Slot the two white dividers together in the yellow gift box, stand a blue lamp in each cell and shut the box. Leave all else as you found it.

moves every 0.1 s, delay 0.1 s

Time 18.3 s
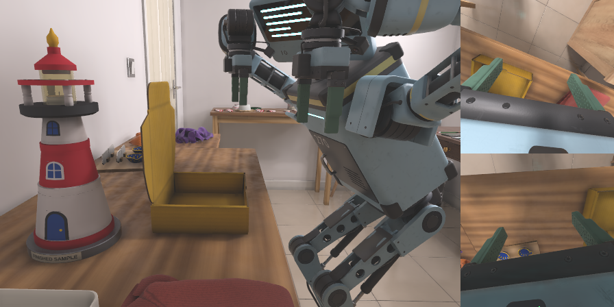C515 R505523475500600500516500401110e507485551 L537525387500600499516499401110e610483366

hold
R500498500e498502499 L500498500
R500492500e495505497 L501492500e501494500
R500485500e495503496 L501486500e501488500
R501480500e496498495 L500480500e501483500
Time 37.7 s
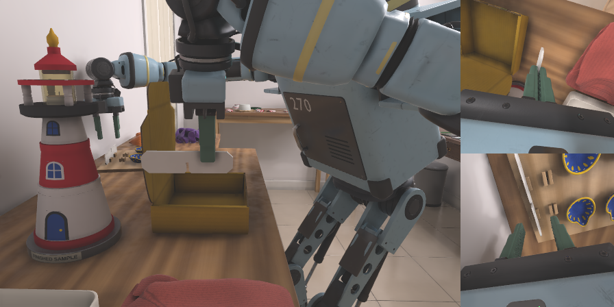C515 R399556496503600499599497513044e460500540 L491532356500596526503526404002e562506326

hold
R501500499500500500500
hold
hold
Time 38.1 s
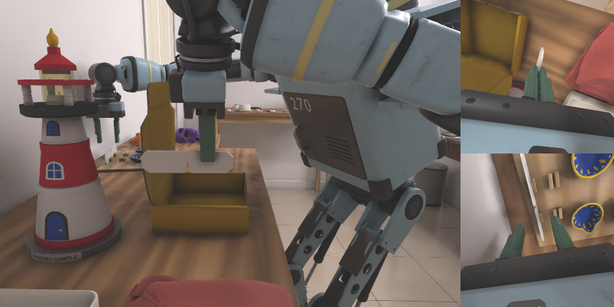C515 R398558496500600500599500515044e461502541 L491532356500596526503526404002e562506326

R499513501500500500482
R499526501
R500528500
R500520500
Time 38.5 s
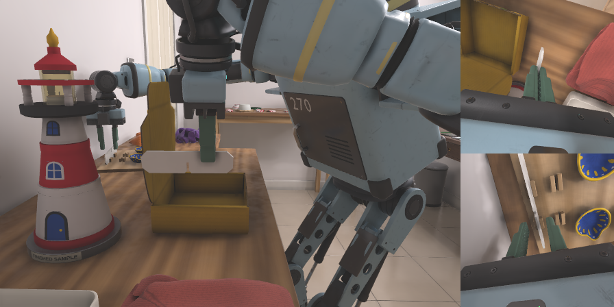C515 R398565496500600500599500515026e461504541 L491532356500596526503526404002e562506326

R500511500
hold
hold
R500500500500500500474
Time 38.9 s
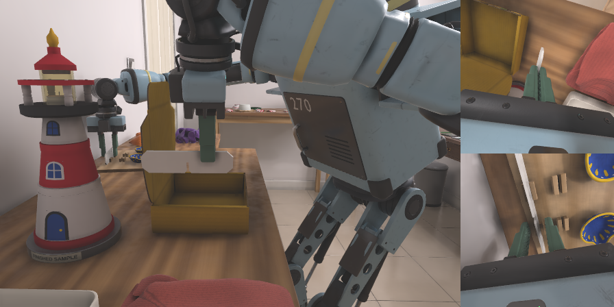C515 R398569496500600500599500515026e461507540 L491532356500596526503526404002e562506326

hold
hold
hold
R500497500
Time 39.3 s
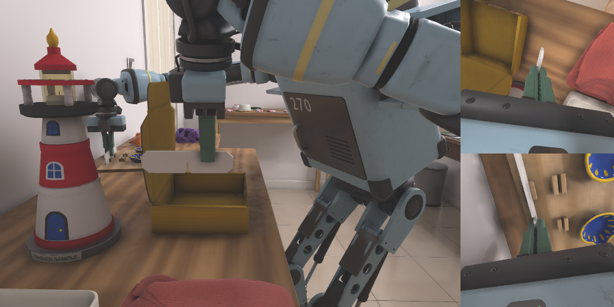C515 R398569496500600500599500515002e461507540 L491532356500596526503526404002e562506326

R500485500
R500472500
R500466500
R500468500
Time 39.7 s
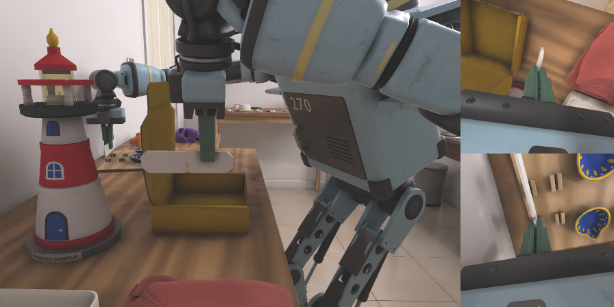C515 R398561497500600500599500515002e461504541 L491532356500596526503526404002e562506326

R500481500
R500494500
hold
hold
B499502500
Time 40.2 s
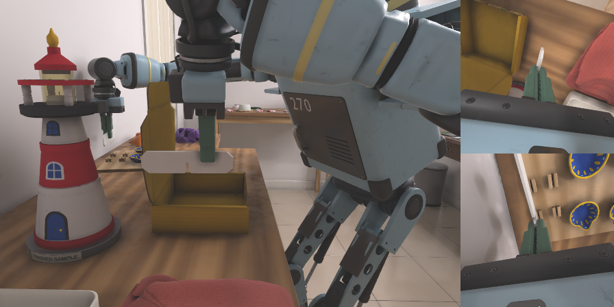C515 R398554497500600500599500515002e461501541 L491532356500596526503526404002e562506326

B497507499
L501500499 B494514497
B491521496
B489526495
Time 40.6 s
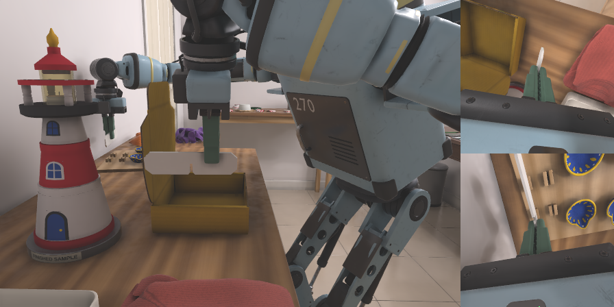C515 R402554494500600500599500514002e466501538 L495532352500597526502526403002e565506321

B488530495
B487532494
B486532494
B487531495
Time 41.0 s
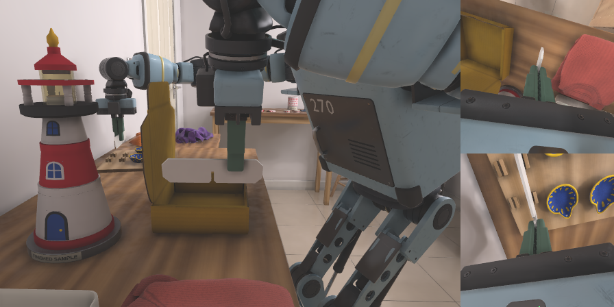C515 R412554487500600500599500513002e474501532 L502532344500596526500526404002e571506314

B489527495
B491522496
B494516497
B497509499
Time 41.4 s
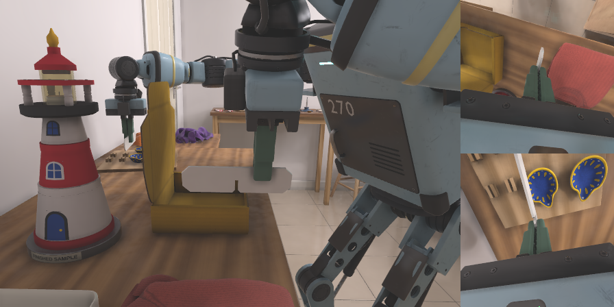C515 R421554480500600500599500512002e485501524 L509532336501596526499526404002e578506304

hold
hold
hold
hold
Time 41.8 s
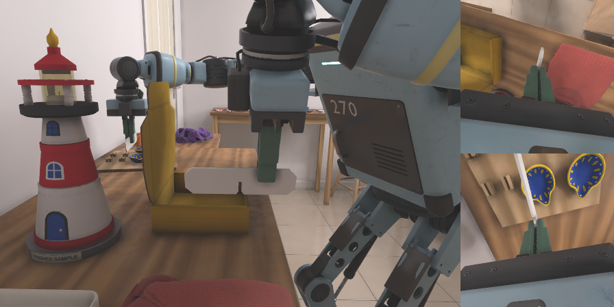C515 R421554480500600500599500511002e486501522 L510532335501596526499526404002e579506302

hold
hold
hold
R520500492500501500500
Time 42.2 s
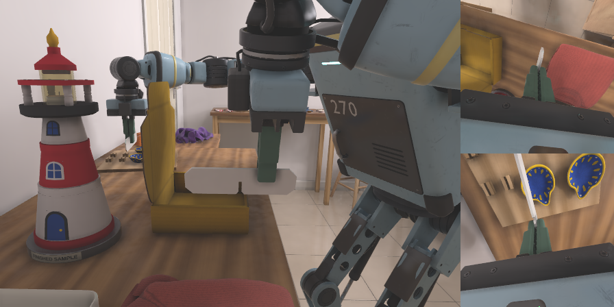C515 R422554479500600500599500511002e486501522 L510532335501596526499526404002e579506303

R541500484
R550500483500501500500
R549500483500502499500
R549501482
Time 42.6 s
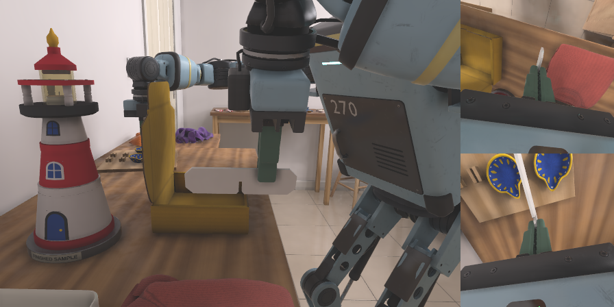C515 R441554472499600500600501509002e490503532 L510532335501596526499526404002e579506303

R549501481500501499500e505500511
R549500482500502500500
R549500481
R546500480500501499500
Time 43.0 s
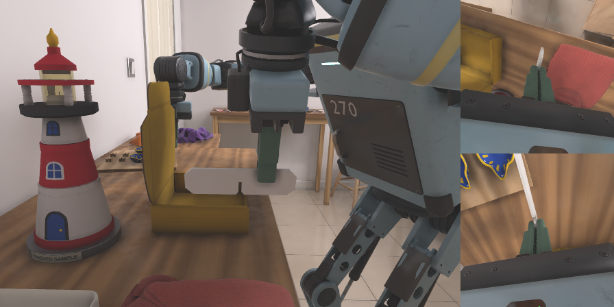C515 R460554465499600500600501507002e492503536 L510532335501596526499526404002e579506303

R542500478500502499500
R538501475
R533501471500501500500
R527500467500501500500e489501473
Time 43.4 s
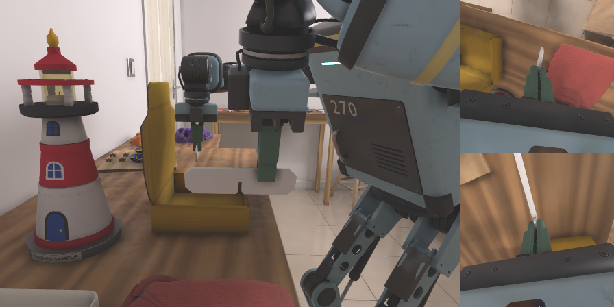C515 R480555453499600500600501505002e490506530 L510532335501596526499526404002e579506303

R521499465500502499500
R516499461
R511500457500501500500
R505500454499501500500
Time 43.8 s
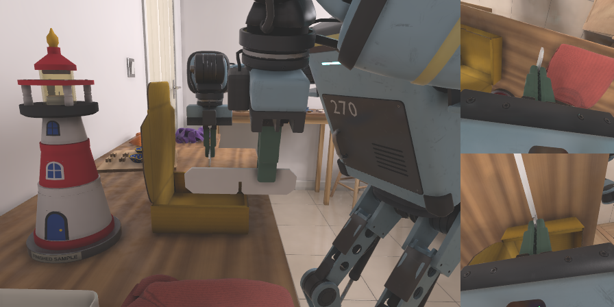C515 R487554439500600500600500503002e486506518 L510532335501596526499526404002e579506303

R500500451499502500500
R497499449
R496499449500501500500e500495449
R495499449500502500500e504494450
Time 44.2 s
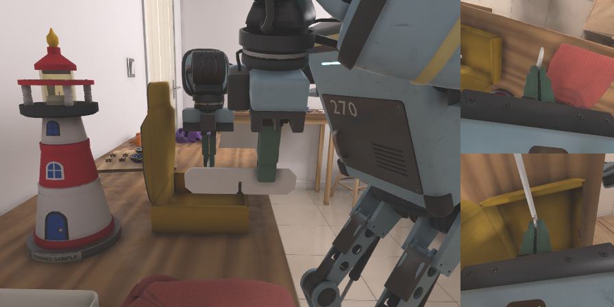C515 R487554417501600500600499501002e484507497 L510532335501597526499526404002e579506303

R496499452e507496454
R498500471
R499501491499500501500
hold
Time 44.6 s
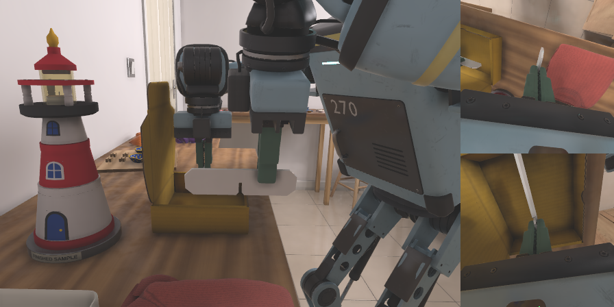C515 R486554401500600501600500499002e486505478 L510532335501596526499526404002e579506303

hold
hold
hold
R500513498500499500500
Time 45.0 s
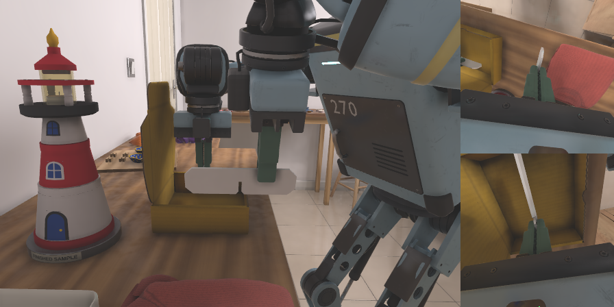C515 R486554401500600500600500499002e486505478 L510532335501596526499526404002e579506303

R500527496500498500500
R500535497
R499534499
R500526500
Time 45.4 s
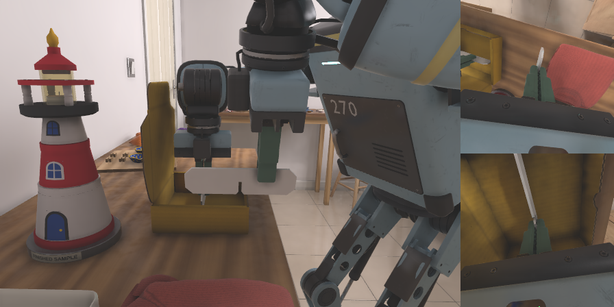C515 R486566400500600500600500501002e487511477 L510532335501596526499526404002e579506303

R500515500
R500507500
hold
hold
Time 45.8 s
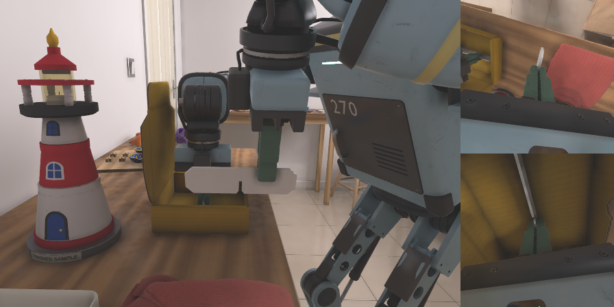C515 R486571400500600500600500501002e488514477 L510532335501596526499526404002e579506303

R500500500
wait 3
R500500500500500500520
hold
hold
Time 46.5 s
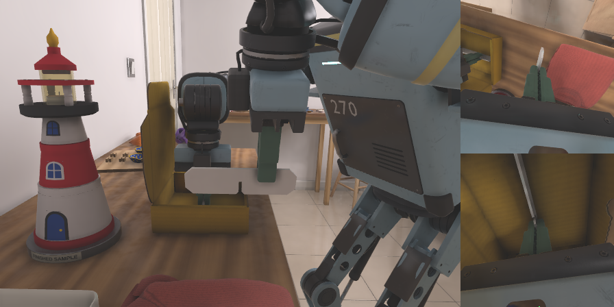C515 R486571400500600500600500501013e488514477 L510532335501596526499526404002e579506303

hold
R500499500
R500485500
R500466501500500500540
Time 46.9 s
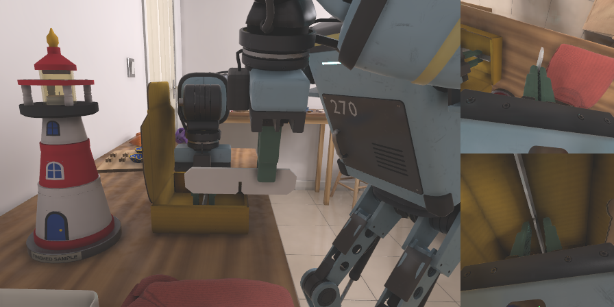C515 R486571400500600500600500501022e488514477 L510532335501596526499526404002e579506303

R500458504500500500540
R501461508500500500540
R501476521499501500533
R502494537499503500500e493498539
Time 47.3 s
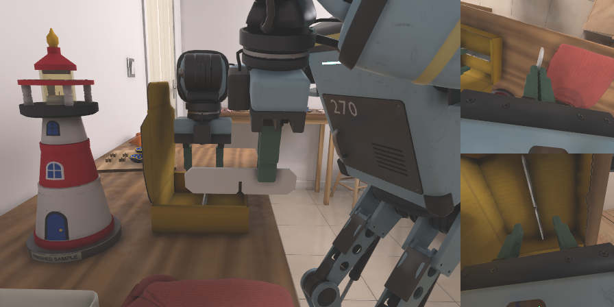C515 R486555401500600499600500501057e486507479 L510532335501596526499526404002e579506303

R502505548498504500500
R502508551497503500500
R499508550498503500500
R495507549498504500500
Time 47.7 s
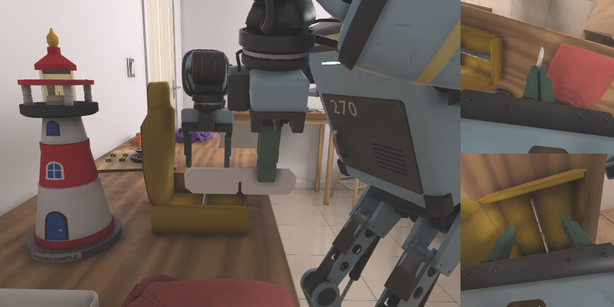C515 R487555421499600496600501496076e484509500 L510532335501596526499526404002e579506303

R491505549498504500500
R488504548498503500500e513497552 L500500502
R484502547498503500500e516495551 L498504518498500500500
R481501547498503500500e518494547 L495509538496500500500
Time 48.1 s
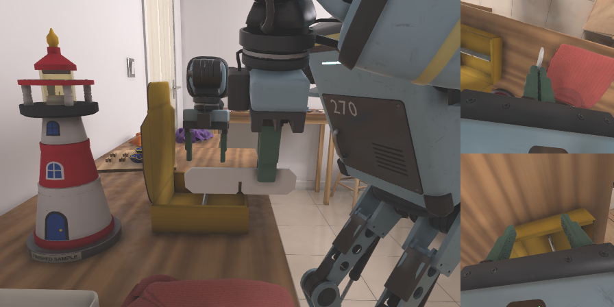C515 R483557442498600492600501491076e488510523 L510532336501596526499526404002e579506303

R478501547498503501500e520494544 L493512549495500500500
R476499546497504501500e522493540 L492511551495500500500
R475498545497504500500e523492536 L493511550496499500500
R474499545498503500500 L494512550496499500500e471497518
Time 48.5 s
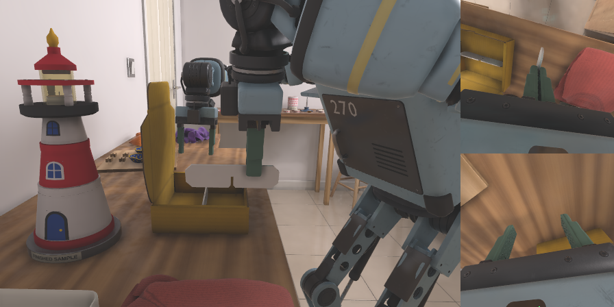C515 R472557465497599488599501484076e500506547 L506537358501598518499518402002e566509310

R474499545498503501500 L494512550496500500500e470495520
R474499546498504501500 L493511549495500500500e467499525
R475499546497504500500 L493511550495500500500e467502529
R475499546497504500500 L493512550495500500500
